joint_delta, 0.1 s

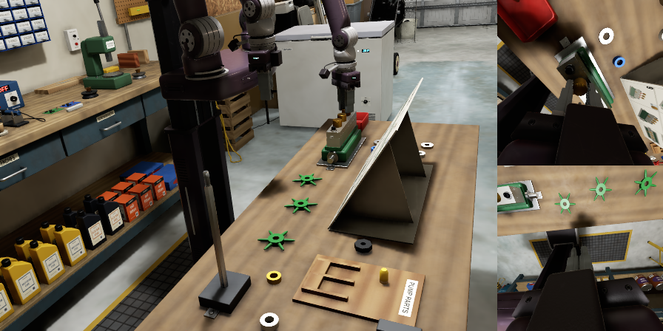R joints 16 -14 38 125 0 32 -20, 279 -249 1078, 0 0 -100, 8 -100 0, 5. L joints -16 27 37 97 0 19 63, 400 93 938, 0 0 -100, 74 -68 0, 28. Torso joints 804. Base. Camera 772 -1285 1385, -44 80 -40, 89 44 -11

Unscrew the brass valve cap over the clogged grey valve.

R500500500500500500500495 L500500500500500501793472 B500500500
